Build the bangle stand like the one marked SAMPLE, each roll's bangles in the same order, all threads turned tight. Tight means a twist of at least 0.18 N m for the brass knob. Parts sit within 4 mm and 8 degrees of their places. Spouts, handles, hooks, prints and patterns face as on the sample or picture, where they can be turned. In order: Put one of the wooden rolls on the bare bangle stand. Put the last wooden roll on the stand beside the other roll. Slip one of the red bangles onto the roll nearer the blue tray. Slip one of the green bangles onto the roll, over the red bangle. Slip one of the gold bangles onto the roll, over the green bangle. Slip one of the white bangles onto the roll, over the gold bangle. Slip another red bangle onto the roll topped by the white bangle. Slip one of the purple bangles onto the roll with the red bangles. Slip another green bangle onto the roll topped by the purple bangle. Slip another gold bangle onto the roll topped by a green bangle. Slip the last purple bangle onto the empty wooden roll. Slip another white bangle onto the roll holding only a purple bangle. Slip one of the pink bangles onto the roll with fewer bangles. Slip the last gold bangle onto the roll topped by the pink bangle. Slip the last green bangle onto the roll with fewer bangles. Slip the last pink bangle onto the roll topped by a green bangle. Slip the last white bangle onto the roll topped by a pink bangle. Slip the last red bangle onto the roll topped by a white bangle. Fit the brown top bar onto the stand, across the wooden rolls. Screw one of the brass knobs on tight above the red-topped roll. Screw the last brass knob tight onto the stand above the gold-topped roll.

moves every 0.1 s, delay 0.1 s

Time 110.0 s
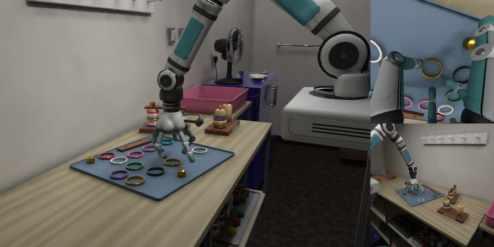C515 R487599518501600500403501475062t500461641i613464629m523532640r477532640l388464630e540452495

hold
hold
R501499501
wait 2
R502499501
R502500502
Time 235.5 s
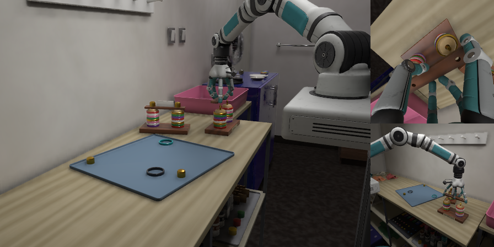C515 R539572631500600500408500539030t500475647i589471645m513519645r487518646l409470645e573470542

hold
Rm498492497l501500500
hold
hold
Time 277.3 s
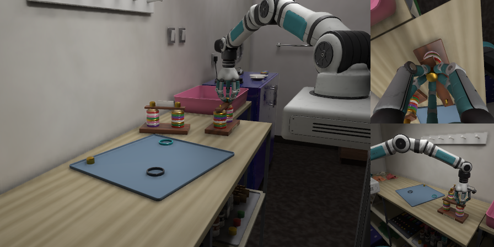C515 R550575641500600500475500403023t500480646i518494647m512515646r489516646l481494646e577480549

R500498499500553500500t500508496i489505494
R500498499500553500500r506492495
R501498499500553500500
R501498499500553500500
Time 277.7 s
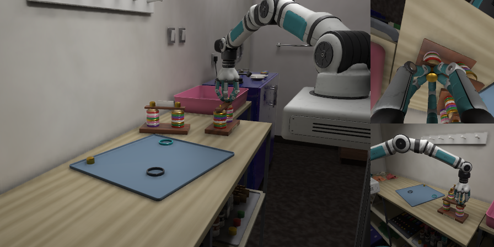C515 R549576641500600500414500450022t500481646i517494646m511514646r489515645l482494646e577480549

R501498498500553500500
R500498498500553500500
R501498498500553500500
R501498498500553500500
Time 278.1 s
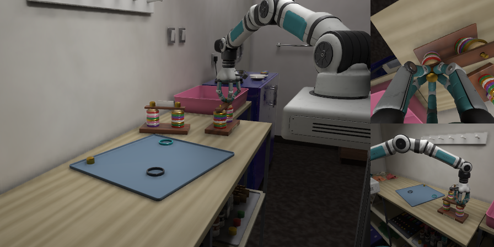C515 R549576641500600500403500526022t500481646i517494646m511515646r489515646l481494646e577480549

R501498498500553500500
R501498498500553500500
R501498498500553500500
R501498498500553500500r506491495l511501495
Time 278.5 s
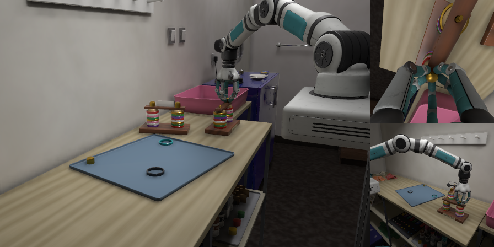C515 R549576641500600500451500587022t500481646i517495646m511515646r489516646l481495646e577480549

R501499498500553500500
R501499498500553500500
R501499498500553500500
R501499498500553500500
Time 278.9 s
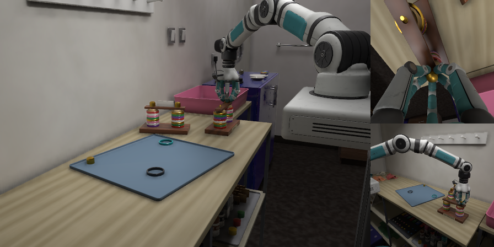C515 R549576642500600500527500596022t500481646i517495646m511515646r489516646l482495646e577480549

R501499498500553500500
R501499498500553500500
R501499498500553500500m491492494
R501499498500553500500
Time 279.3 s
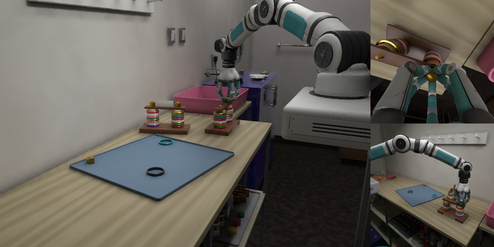C515 R549576642500600500587500548022t500481646i517495646m512515646r489516646l482494646e577480549

R501499498500553500500
R500499498500553500500
R500499498500553500500
R500499498500553500500
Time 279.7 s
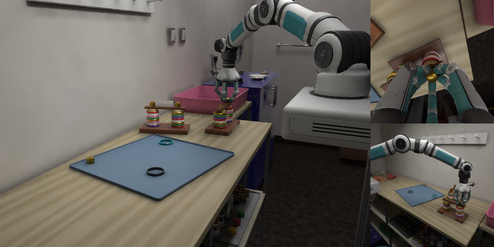C515 R550576642500600500596500472022t500481646i517495646m511515646r489515646l482494646e577480549

R500499498500553500500
R500499498500551500500
R500499498500535500500
R500499498500515500500
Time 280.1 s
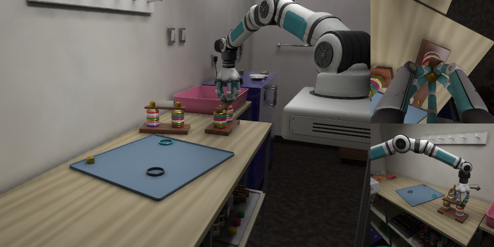C515 R550576642500600500551500414022t500481646i517495646m511515646r489515646l482494646e577480549

hold
hold
R500499498500498500500t500506497i491504495m493493495r505492495l509502495
R500499498500496500500t500502499i496502498m497497498r502497498l504501498
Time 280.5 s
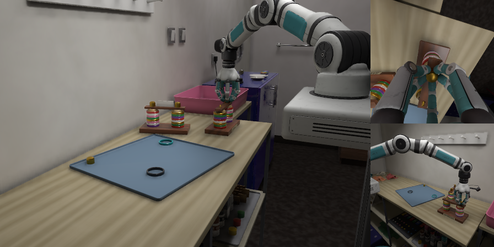C515 R550576642500600500545500411022t500481646i517495646m511515646r489515646l482494646e577480549

R500499498500494500500t500499500i500499500m500501500r500501500l499500500
R500499498500489500500
R500499498500473500500i501500500m500501500r500501500
R500499498500456500500t500499500i501500500m501501500r500501500l499500500
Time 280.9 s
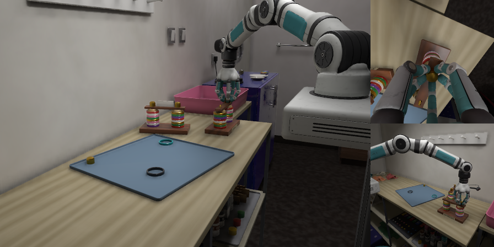C515 R550576641500600500558500418025t500479646i519494647m512516646r488516646l480494646e577480549

R500499498500448500500t500498500i501499500r499502500l498499500
R500498499500447500500i500499499r499501500
R501498499500447500500i500499499m501500500l499500500
R501498499500447501500t500500499
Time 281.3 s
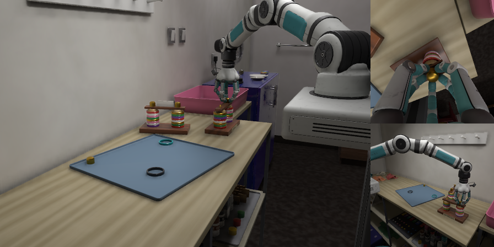C515 R549576641501600500598499480028t500477646i521494647m513518646r487518646l479493646e576480549

R501498499500447501500
R501499499500447500500t500501500
R500499498500448500500t500500501i501499500m500501500r500501500
R500499498500448500500t500499501i502499500m501501500r499501500l499499500
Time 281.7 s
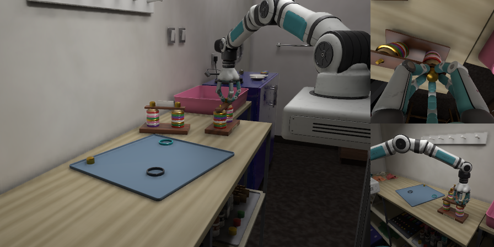C515 R550576641500600500583500556028t500478646i521493646m513518646r487518646l479493646e577480549

R501498499500447500500
R501498499500447500500t500499500m501501500
R500498499500447500500t500499500
R500499499500447500500
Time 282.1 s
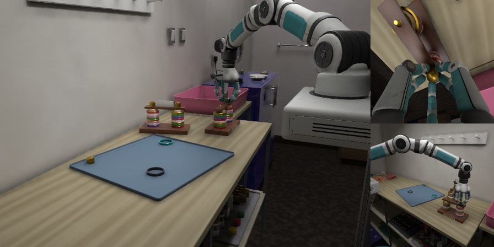C515 R550576641500600500519500598030t500477646i523493646m514519646r486519646l478493646e577480549

R500499498500447500500r500501500
R501498498500447500500
R501498499500447500500
R501499499500447500500
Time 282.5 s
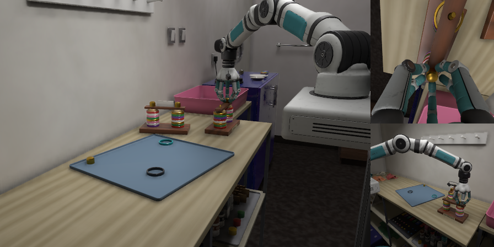C515 R549576641500600500443500582031t500476646i523493646m514519646r486519646l478493646e577480549

R500499499500447500500
R500498498500447500500
R500498498500447500500
R501498499500447501500
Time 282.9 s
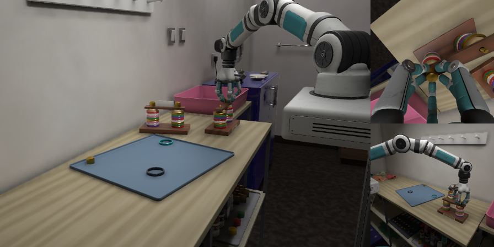C515 R549576641500600500402500517031t500476646i523493646m514519646r486519646l478493646e577480549

R501499499500448500500
R501499498500448500500
R500498498500447500500
R500498499500447500500
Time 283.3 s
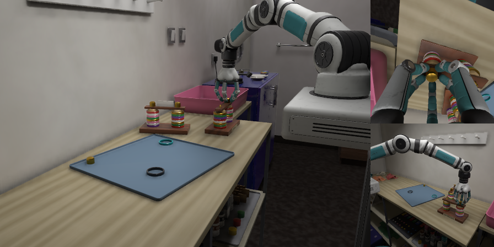C515 R550576641500600500418500443031t500476646i523493646m514519646r486519646l478493646e577480549

R500499499500447500500
R500499498500447501500
R501498499500447501500
R501498499501461500500
